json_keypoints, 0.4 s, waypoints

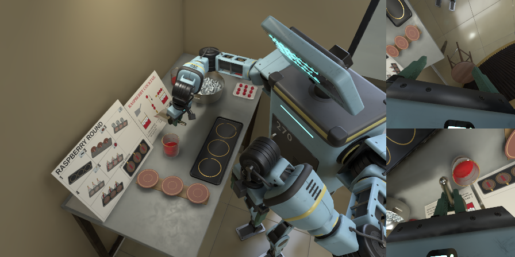R 408 -384 1024, 7 -17 -98, 91 41 0, 15. L 440 180 1248, 0 0 -100, 1 100 0, 110. Base. Camera 748 464 1970, -30 -61 -74, -90 44 1
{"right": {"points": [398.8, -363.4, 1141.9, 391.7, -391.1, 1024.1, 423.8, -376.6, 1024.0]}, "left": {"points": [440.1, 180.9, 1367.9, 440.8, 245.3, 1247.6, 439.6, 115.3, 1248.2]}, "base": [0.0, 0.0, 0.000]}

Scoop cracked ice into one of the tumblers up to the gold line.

{"right": {"points": [331.8, -437.3, 1158.6, 324.3, -453.0, 1039.4, 343.9, -449.4, 1039.4]}, "left": {"points": [439.7, 180.8, 1368.1, 440.5, 245.3, 1247.8, 439.3, 115.3, 1248.4]}}
